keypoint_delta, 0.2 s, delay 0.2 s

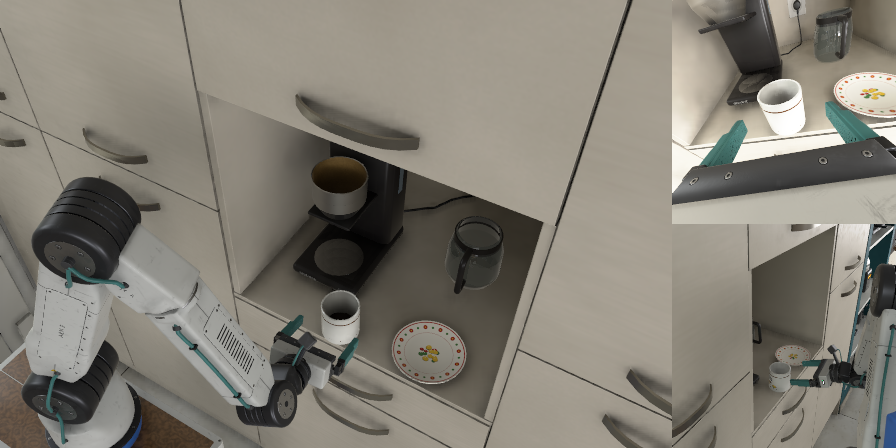R -27 1090 769, 43 31 85, 89 0 -45, 110. Camera 1172, 0 71 70, 100 1 0

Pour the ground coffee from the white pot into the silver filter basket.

R516512540501501501501501501
